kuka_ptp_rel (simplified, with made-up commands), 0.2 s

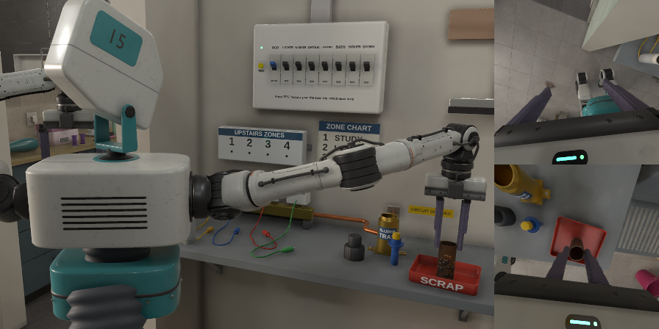R joints 57 124 -65 55 107 -98 -38, 36 -783 97, 0 0 -100, -44 -90 0, 38. L joints 147 42 -103 112 -41 99 -111, 300 165 225, 0 0 -100, 0 -100 0, 128. Torso joints 212. Base. Camera -955 -214 501, 98 -8 -20, -8 -100 1

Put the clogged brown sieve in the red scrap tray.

R: PTP_REL {A1 0.04, A2 0.10, A3 -0.03, A4 0.16, A5 0.02, A6 0.03, A7 0.09}
R: GRIP(54.1)
L: PTP_REL {A1 0.00, A2 0.05, A3 -0.01, A4 0.03, A5 -0.01, A6 0.00, A7 -0.02}
